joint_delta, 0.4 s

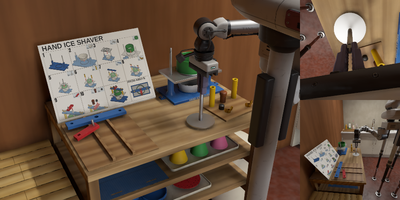R joints 62 98 -82 135 -79 90 -19, 574 36 138, 0 0 -100, 100 4 0, 9. Torso joints 580. Camera -430 697 740, 80 -36 -47, -43 -90 -2

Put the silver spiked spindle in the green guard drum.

R500507517495516508497491
